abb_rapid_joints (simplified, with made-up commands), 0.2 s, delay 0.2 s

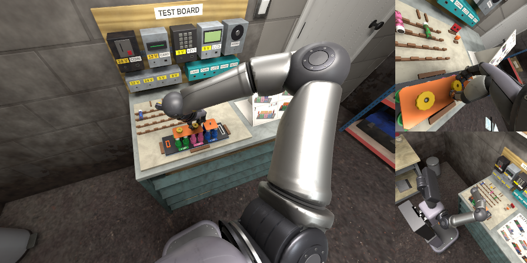R joints 138 36 40 118 89 84 -49, 461 -184 947, -1 0 -100, 43 -90 -1, 27, tips 13 20 104, 20 60 106, 6 59 105, -8 34 55. Torso joints 718. Base. Head -25 52. Camera 119 -33 1384, 56 -26 -79, -42 -91 0
MoveAbsJ [138.1,36.0,40.2,117.7,88.6,83.9,-48.7], v10, fine, tool0;
g_MoveTo 27.1;
Set_thumb [12.6,19.5,104.3];
Set_index [20.1,59.6,105.6];
Set_middle [5.6,58.8,104.8];
Set_ring [-8.1,34.1,55.2];
Set_torso [717.9];
Set_base [0.0,0.0,0.0];
Set_head [-25.1,52.0];

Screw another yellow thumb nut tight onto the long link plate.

MoveAbsJ [147.6,61.0,32.6,129.2,70.7,55.7,-108.4], v500, fine, tool0;
g_MoveTo 27.8;
Set_thumb [12.6,20.2,104.3];
Set_index [20.3,59.8,105.6];
Set_middle [5.7,58.8,104.7];
Set_ring [-8.1,34.1,55.3];
